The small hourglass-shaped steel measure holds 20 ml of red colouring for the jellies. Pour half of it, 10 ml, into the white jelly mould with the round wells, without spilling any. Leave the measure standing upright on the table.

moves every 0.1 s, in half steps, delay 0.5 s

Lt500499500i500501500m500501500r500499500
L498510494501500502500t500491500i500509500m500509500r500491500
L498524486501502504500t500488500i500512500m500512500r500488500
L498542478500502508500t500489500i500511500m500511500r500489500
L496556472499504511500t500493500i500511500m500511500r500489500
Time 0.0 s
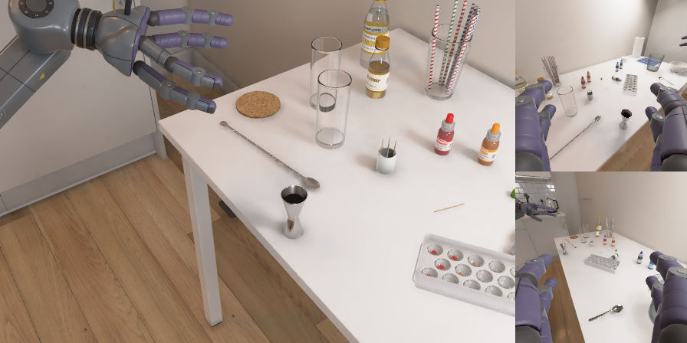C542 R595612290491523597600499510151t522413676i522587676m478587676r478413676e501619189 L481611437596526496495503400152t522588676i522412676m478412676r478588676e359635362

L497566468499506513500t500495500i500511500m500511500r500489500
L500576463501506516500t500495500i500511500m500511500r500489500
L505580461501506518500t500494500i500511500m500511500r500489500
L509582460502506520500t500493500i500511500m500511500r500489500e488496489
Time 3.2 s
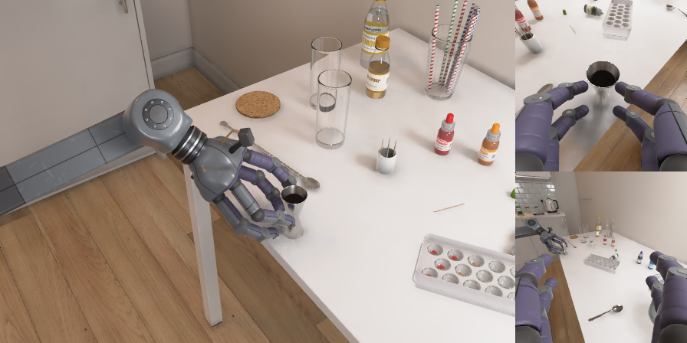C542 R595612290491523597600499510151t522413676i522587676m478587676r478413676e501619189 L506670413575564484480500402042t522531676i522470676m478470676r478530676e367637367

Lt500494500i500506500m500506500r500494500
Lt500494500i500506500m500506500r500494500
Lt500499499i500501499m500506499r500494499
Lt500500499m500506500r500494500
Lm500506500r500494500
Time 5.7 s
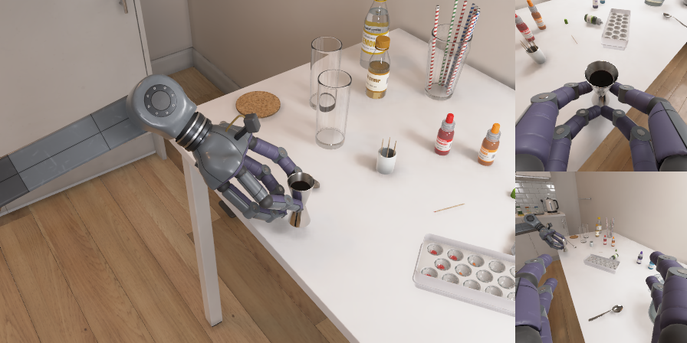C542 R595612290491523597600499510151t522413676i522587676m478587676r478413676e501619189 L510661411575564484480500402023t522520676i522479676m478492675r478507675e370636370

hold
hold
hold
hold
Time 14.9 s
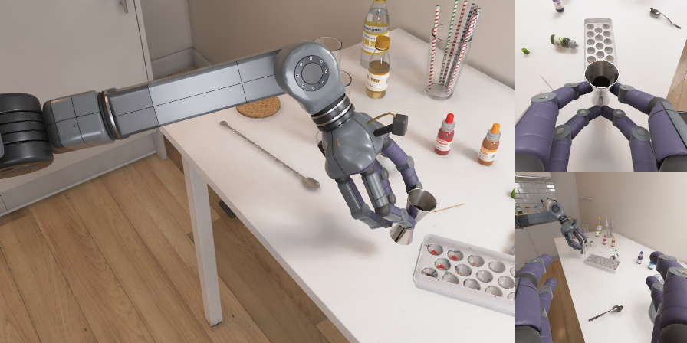C542 R595612290491523597600499510151t522413676i522587676m478587676r478413676e501619189 L550655398554579471455499411022t522520676i522479676m478493675r478507675e410618401

hold
hold
hold
hold
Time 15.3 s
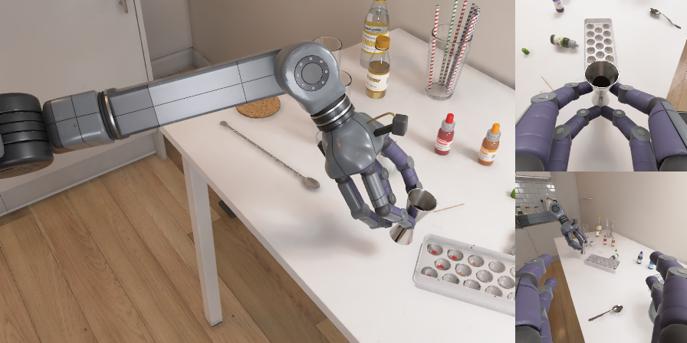C542 R595612290491523597600499510151t522413676i522587676m478587676r478413676e501619189 L550655398554579471455499411022t522520676i522479676m478493675r478507675e410618401

hold
hold
hold
hold
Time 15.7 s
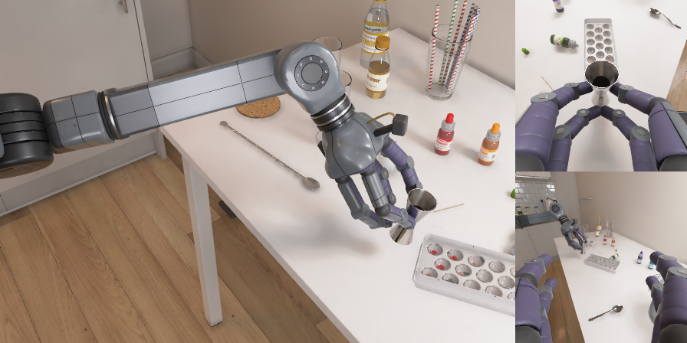C542 R595612290491523597600499510151t522413676i522587676m478587676r478413676e501619189 L550655398554579471455499411022t522520676i522479676m478493675r478507675e410618401

hold
hold
hold
hold
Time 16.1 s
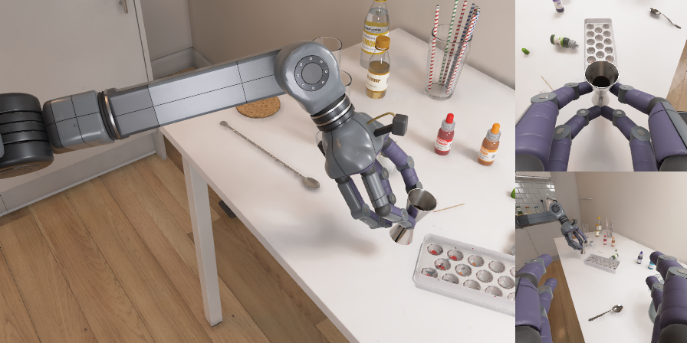C542 R595612290491523597600499510151t522413676i522587676m478587676r478413676e501619189 L550655398554579471455499411022t522520676i522479676m478493675r478507675e410618401

hold
hold
hold
hold
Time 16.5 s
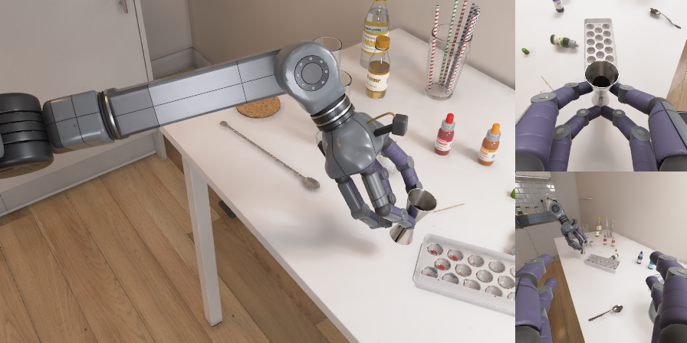C542 R595612290491523597600499510151t522413676i522587676m478587676r478413676e501619189 L550655398554579471455499411022t522520676i522479676m478493675r478507675e410618401

hold
hold
hold
hold
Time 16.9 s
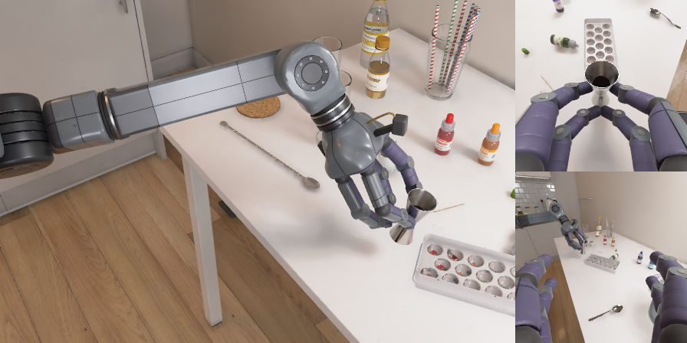C542 R595612290491523597600499510151t522413676i522587676m478587676r478413676e501619189 L550655398554579471455499411022t522520676i522479676m478493675r478507675e410618401

hold
L479498506499496496500
L454496515498492494500e444510500
L433498521498490492500
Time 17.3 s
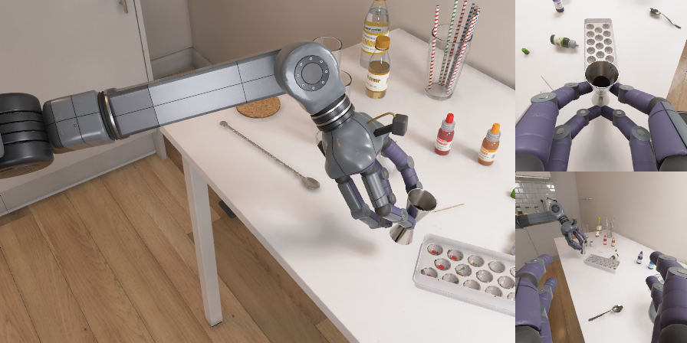C542 R595612290491523597600499510151t522413676i522587676m478587676r478413676e501619189 L550655398554579471455499411022t522520676i522479676m478493675r478507675e410618401

L422502527497488490500
L417508528497488490500
L418510528495488491500
L420516525495488491500e400492485
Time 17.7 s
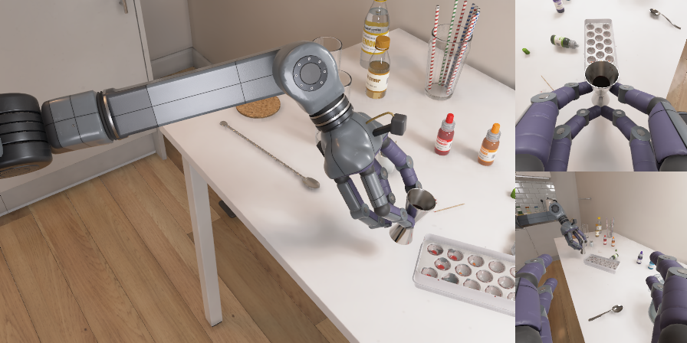C542 R595613290491523597600499510151t522413676i522587676m478587676r478413676e501619189 L547655399556578472457499410022t522520676i522479676m478493675r478507675e404619401

L420520527497486488500e399486483
L420528527498484486500e394458495
L426532524496484487500e402434507
L443536519497488490500e434452502
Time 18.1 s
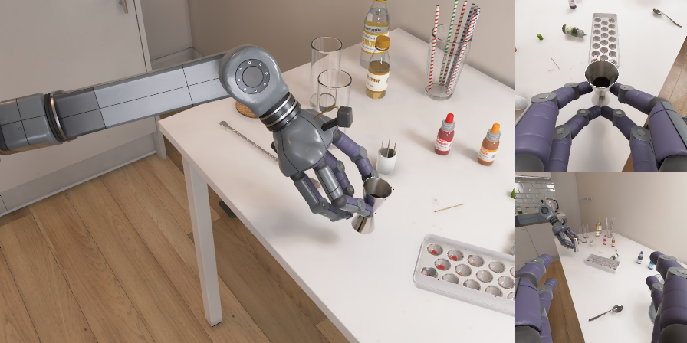C542 R595612290491523597600499510151t522413676i522587676m478587676r478413676e501619189 L531656404564573476465500406022t522520676i522479676m478493675r478507675e382618401

L463538515
L479534508
L492528502
L498520499
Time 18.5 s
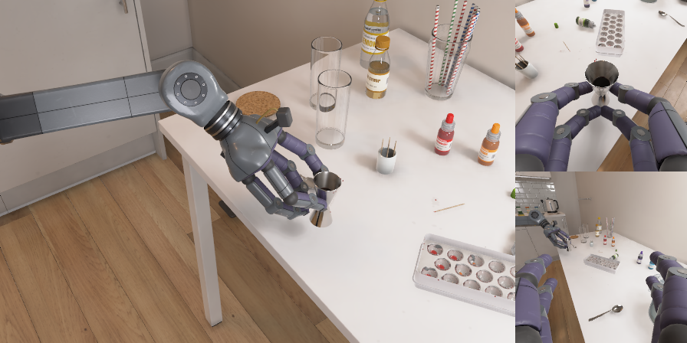C542 R595612290491523597600499510151t522413676i522587676m478587676r478413676e501619189 L514660410572567482476500403022t522520676i522479676m478493675r478507675e360609399

L499510498
L498504501
hold
hold
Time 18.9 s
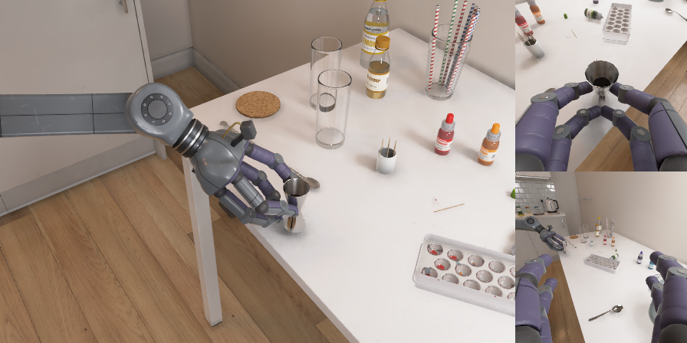C542 R595612290491523597600499510151t522413676i522587676m478587676r478413676e501619189 L507668413575564485480500402022t522520676i522479676m478493675r478507675e355608398

L500500500
hold
hold
Lt500491497i500512496m500510495r500490495
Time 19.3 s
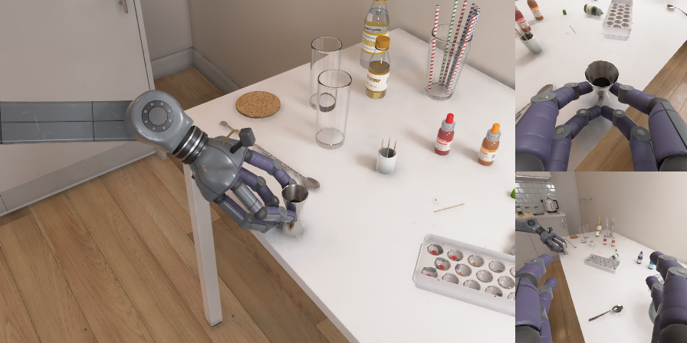C542 R595612290491523597600499510151t522413676i522587676m478587676r478413676e501619189 L506670413575564485480500402022t522520676i522479676m478493675r478507675e355609397

Lt500497499i500504499m500503499r500496499
Lt500501500i500499500m500499500r500501500
Lt500502500i500498500m500498500r500502500
Lt500503500i500497500m500497500r500503500
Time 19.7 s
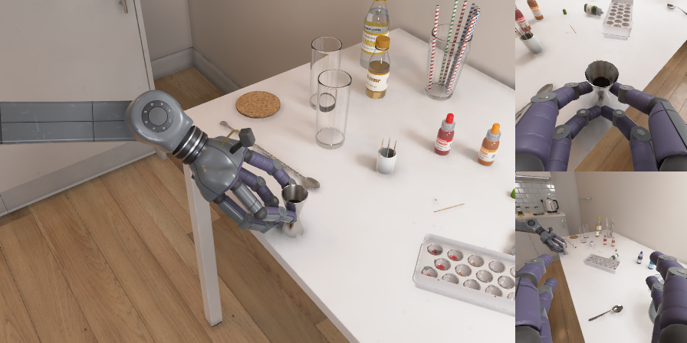C542 R595612290491523597600499510151t522413676i522587676m478587676r478413676e501619189 L506670413575564485480500402022t522520676i522479676m478493675r478507675e356609397

Lt500504500i500496500m500496500r500504500
Lt500511500i500489500m500480500r500520500
Lt500508500i500492500
Lt500503500i500497500m500485501
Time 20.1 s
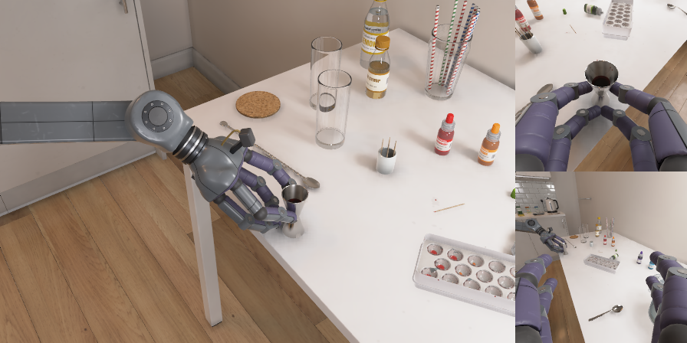C542 R595612290491523597600499510151t522413676i522587676m478587676r478413676e501619189 L506670413575564485480500402025t522521676i522477676m478491676r478508676e356609397

Lr500507501
L498500501t500503500i500498500m500494501r500506501
L490494501t500512500i500489500m500487500r500513501
L476486505t500518500i500482500m500481500r500519500
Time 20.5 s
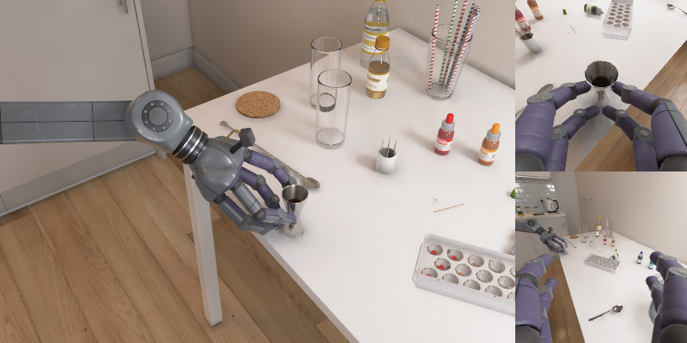C542 R595612290491523597600499510151t522413676i522587676m478587676r478413676e501619189 L506670413575564485480500402041t522530676i522470676m478480676r478520675e356609397

L461474509
L449464511m500491499e455462494
L443450510e449480473
L439442511e450506450
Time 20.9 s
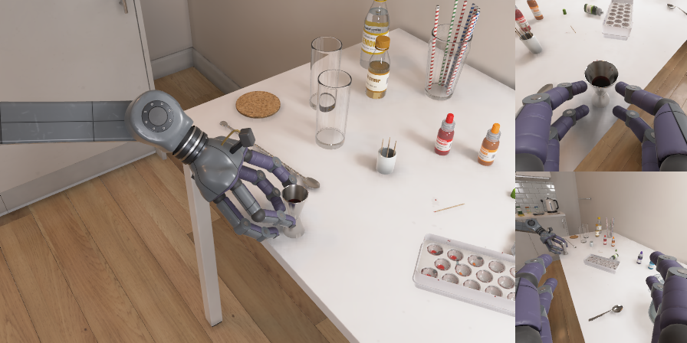C542 R595612290491523597600499510151t522413676i522587676m478587676r478413676e501619189 L506670413575564485480500402046t522533676i522467676m478468677r478532676e355608397

L435436512m500499500e451506445
L434432515
L443438512
L457448510
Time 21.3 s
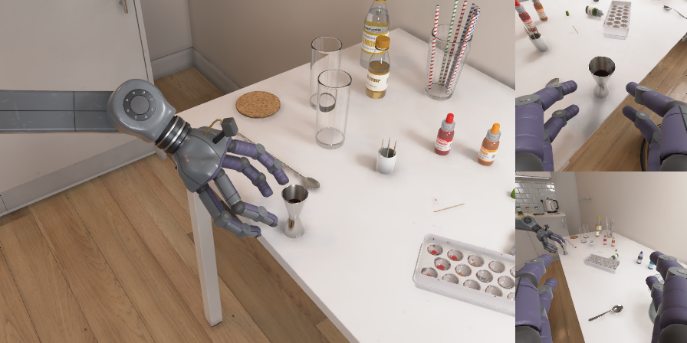C542 R595612290491523597600499510151t522413676i522587676m478587676r478413676e501619189 L497663415575564485480500402079t522549676i522451676m478451676r478549676e345602395

L475468507
hold
hold
hold
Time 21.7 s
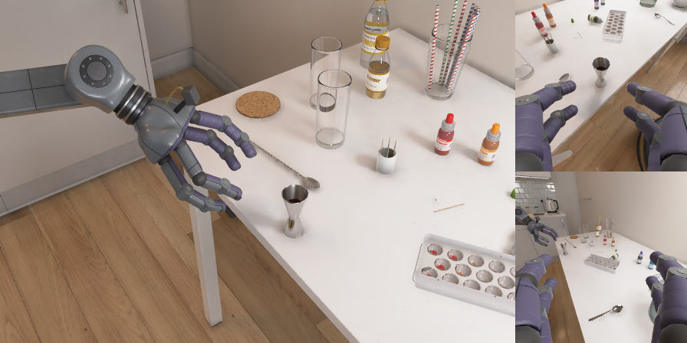C542 R595612290491523597600499510151t522413676i522587676m478587676r478413676e501619189 L483649418575564485480501402079t522549676i522451676m478450676r478549676e335601385

hold
hold
hold
hold
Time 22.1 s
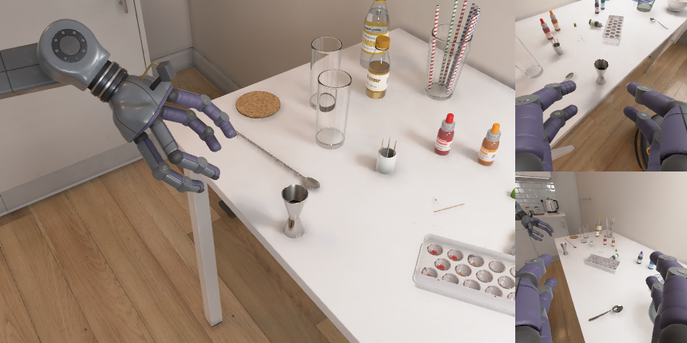C542 R595612290491523597600499510151t522413676i522587676m478587676r478413676e501619189 L478644419575564485480500402079t522549676i522451676m478450676r478549676e333601383

hold
hold
hold
hold
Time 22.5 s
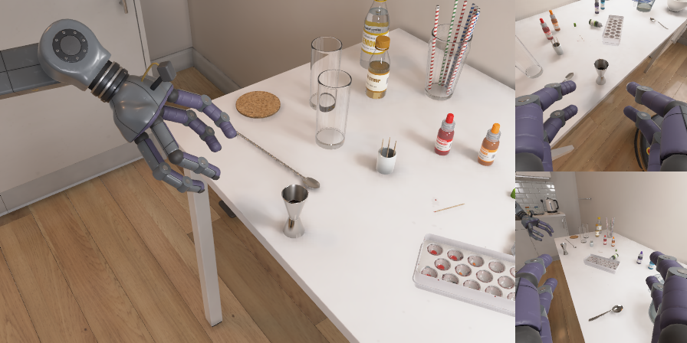C542 R595612290491523597600499510151t522413676i522587676m478587676r478413676e501619189 L478644419575564485480500402079t522549676i522451676m478450676r478549676e333601383

hold
hold
hold
hold
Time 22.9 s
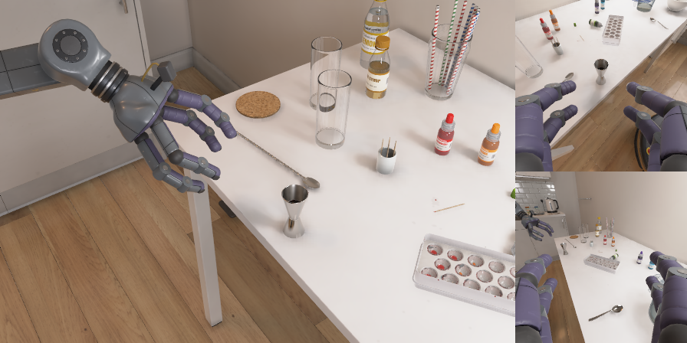C542 R595612290491523597600499510151t522413676i522587676m478587676r478413676e501619189 L478644419575564485480500402079t522549676i522451676m478450676r478549676e333601383

hold
hold
hold
hold
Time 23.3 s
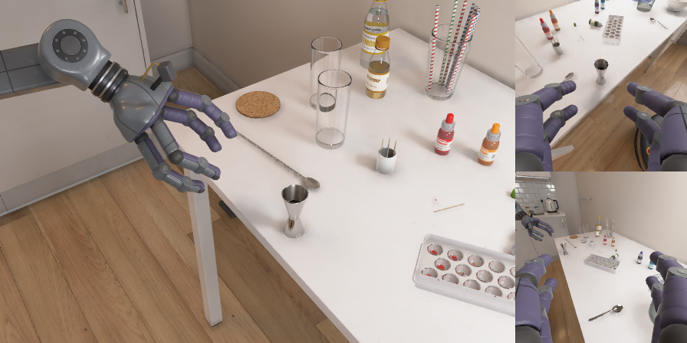C542 R595612290491523597600499510151t522413676i522587676m478587676r478413676e501619189 L478644419575564485480500402079t522549676i522451676m478450676r478549676e333601383

hold
hold
hold
hold
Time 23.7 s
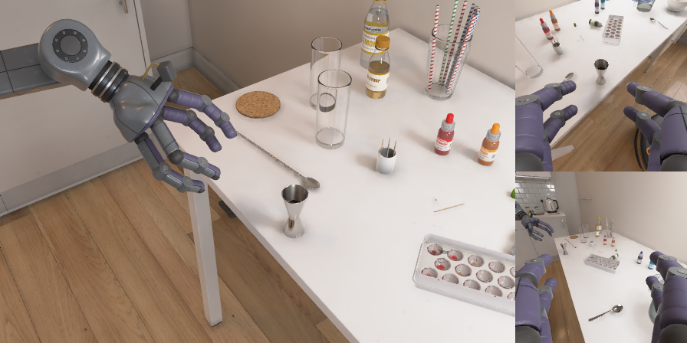C542 R595612290491523597600499510151t522413676i522587676m478587676r478413676e501619189 L478644419575564485480500402079t522549676i522451676m478450676r478549676e333601383

hold
hold
hold
hold
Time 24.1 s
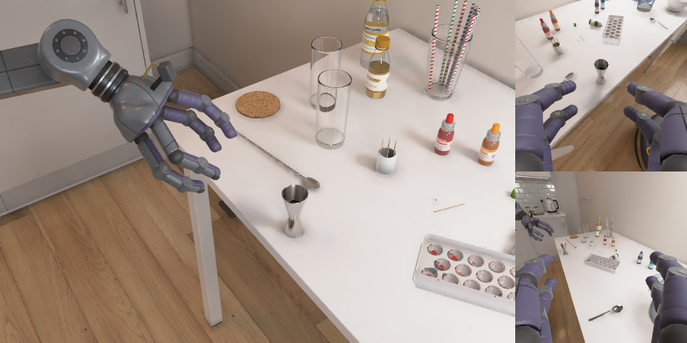C542 R595612290491523597600499510151t522413676i522587676m478587676r478413676e501619189 L478644419575564485480500402079t522549676i522451676m478450676r478549676e333601383

hold
hold
hold
hold
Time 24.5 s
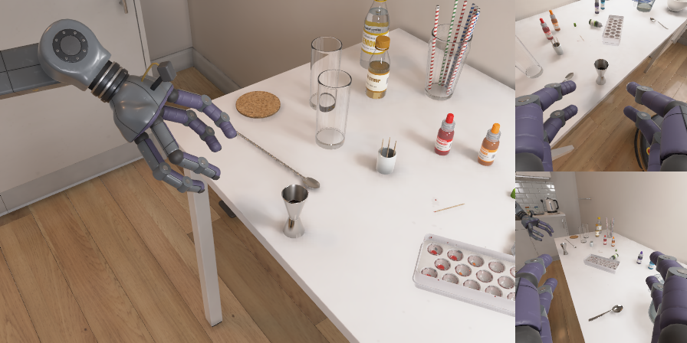C542 R595612290491523597600499510151t522413676i522587676m478587676r478413676e501619189 L478644419575564485480500402079t522549676i522451676m478450676r478549676e333601383

hold
hold
hold
hold
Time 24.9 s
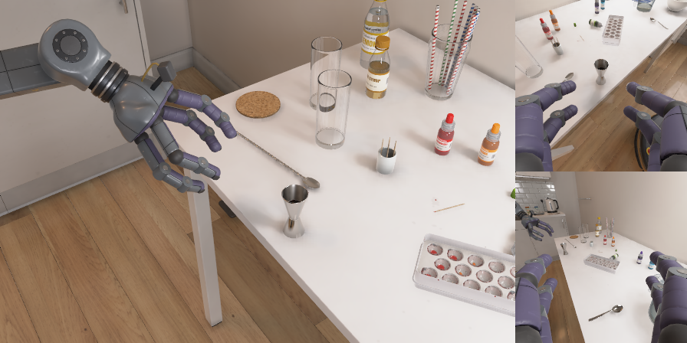C542 R595612290491523597600499510151t522413676i522587676m478587676r478413676e501619189 L478644419575564485480500402079t522549676i522451676m478450676r478549676e333601383

hold
hold
hold
hold
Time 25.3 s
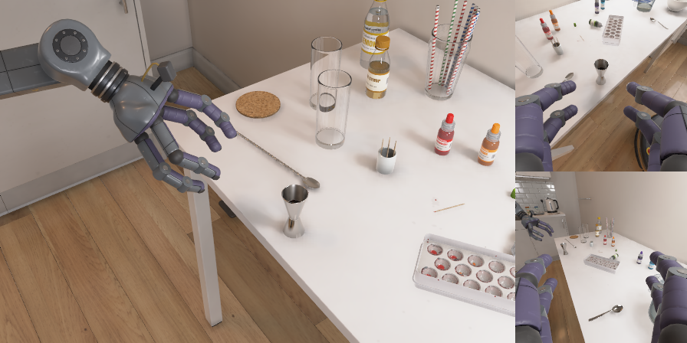C542 R595612290491523597600499510151t522413676i522587676m478587676r478413676e501619189 L478644419575564485480500402079t522549676i522451676m478450676r478549676e333601383

hold
hold
hold
hold
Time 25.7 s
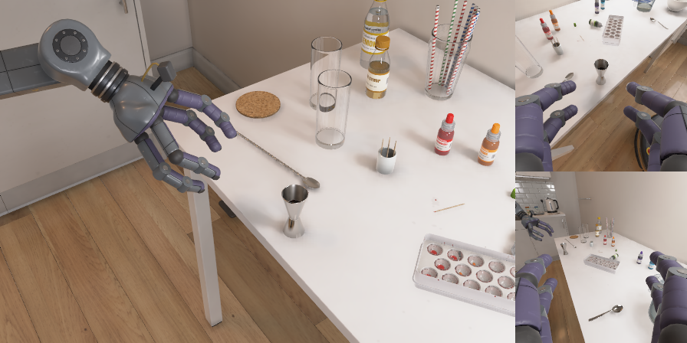C542 R595612290491523597600499510151t522413676i522587676m478587676r478413676e501619189 L478644419575564485480500402079t522549676i522451676m478450676r478549676e333601383

hold
hold
hold
hold
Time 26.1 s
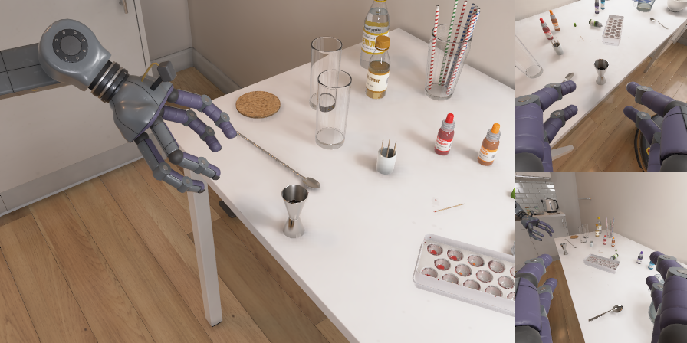C542 R595612290491523597600499510151t522413676i522587676m478587676r478413676e501619189 L478644419575564485480500402079t522549676i522451676m478450676r478549676e333601383

hold
hold
hold
hold
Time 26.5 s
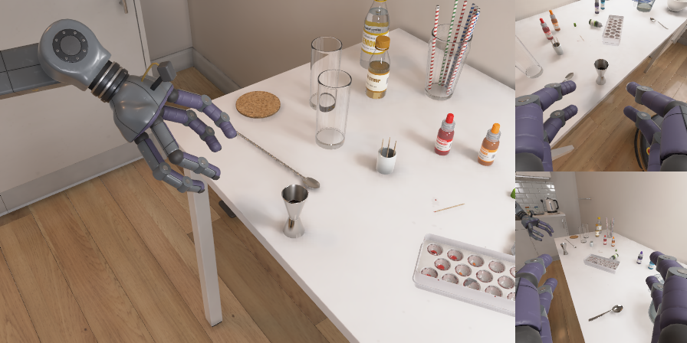C542 R595612290491523597600499510151t522413676i522587676m478587676r478413676e501619189 L478644419575564485480500402079t522549676i522451676m478450676r478549676e333601383

hold
hold
hold
hold
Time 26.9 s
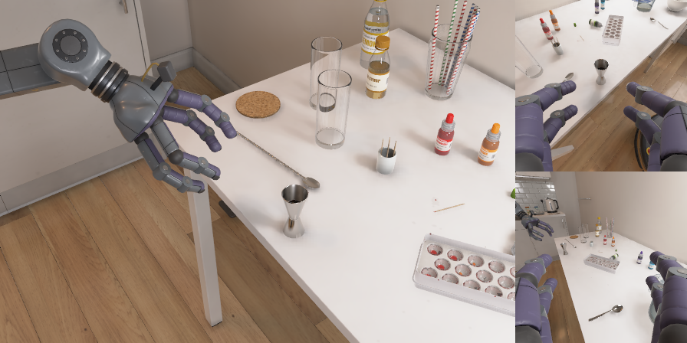C542 R595612290491523597600499510151t522413676i522587676m478587676r478413676e501619189 L478644419575564485480500402079t522549676i522451676m478450676r478549676e333601383

hold
hold
hold
hold
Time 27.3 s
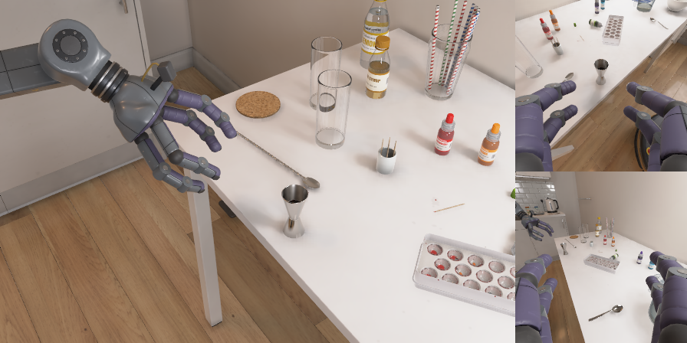C542 R595612290491523597600499510151t522413676i522587676m478587676r478413676e501619189 L478644419575564485480500402079t522549676i522451676m478450676r478549676e333601383

hold
hold
hold
hold
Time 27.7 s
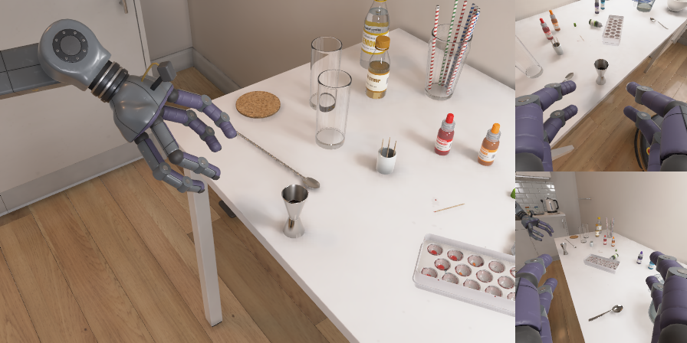C542 R595612290491523597600499510151t522413676i522587676m478587676r478413676e501619189 L478644419575564485480500402079t522549676i522451676m478450676r478549676e333601383

hold
hold
hold
hold
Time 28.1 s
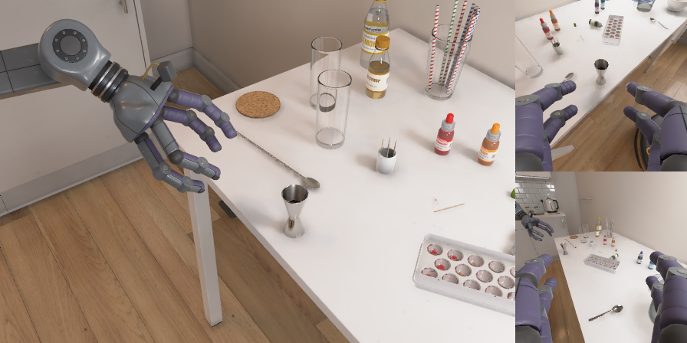C542 R595612290491523597600499510151t522413676i522587676m478587676r478413676e501619189 L478644419575564485480500402079t522549676i522451676m478450676r478549676e333601383

hold
hold
hold
hold
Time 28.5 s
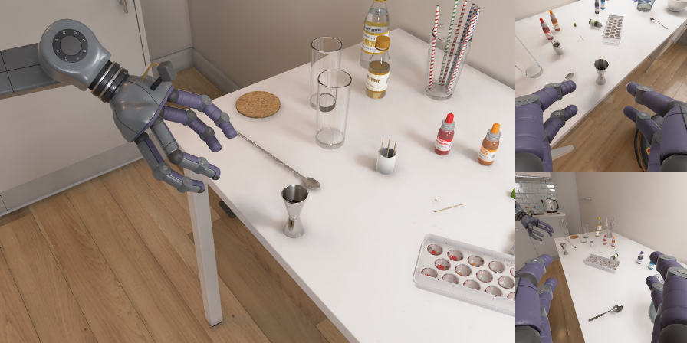C542 R595612290491523597600499510151t522413676i522587676m478587676r478413676e501619189 L478644419575564485480500402079t522549676i522451676m478450676r478549676e333601383

hold
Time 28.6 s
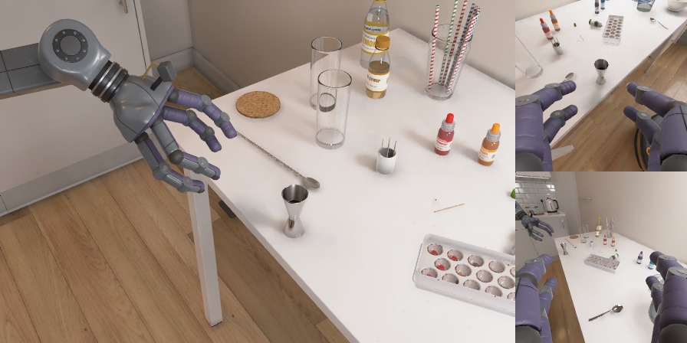C542 R595612290491523597600499510151t522413676i522587676m478587676r478413676e501619189 L478644419575564485480500402079t522549676i522451676m478450676r478549676e333601383

hold
hold
hold
hold
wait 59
done
